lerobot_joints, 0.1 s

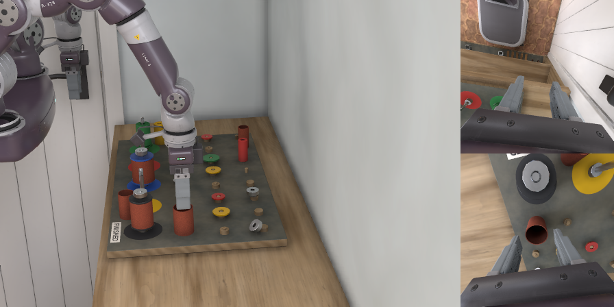R joints 9 29 34 90 0 27 -9, 444 -248 105, 0 0 -100, 0 100 0, 58. L joints 53 -4 37 139 -2 9 -51, 168 334 162, 0 1 -100, -1 100 1, 48. Torso joints 800. Base. Camera 428 -1650 798, 8 92 -39, 100 -10 -2
{"right_j1.pos": 8.8, "right_j2.pos": 28.9, "right_j3.pos": 34.0, "right_j4.pos": 90.0, "right_j5.pos": 0.1, "right_j6.pos": 27.2, "right_j7.pos": -8.9, "right_grip.pos": 62, "left_j1.pos": 53.3, "left_j2.pos": -4.5, "left_j3.pos": 36.5, "left_j4.pos": 138.8, "left_j5.pos": -2.0, "left_j6.pos": 8.8, "left_j7.pos": -51.0, "left_grip.pos": 51, "t1.pos": 800.1, "forward.pos": 0.0, "left.pos": 0.0, "turn_left.pos": 0.0}

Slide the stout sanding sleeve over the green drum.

{"right_j1.pos": 8.7, "right_j2.pos": 30.2, "right_j3.pos": 34.5, "right_j4.pos": 89.3, "right_j5.pos": 0.0, "right_j6.pos": 26.0, "right_j7.pos": -8.8, "right_grip.pos": 62, "left_j1.pos": 53.2, "left_j2.pos": -4.5, "left_j3.pos": 36.5, "left_j4.pos": 138.8, "left_j5.pos": -2.1, "left_j6.pos": 8.8, "left_j7.pos": -50.9, "left_grip.pos": 51, "t1.pos": 800.0, "forward.pos": -0.1, "left.pos": -0.1, "turn_left.pos": 0.0}
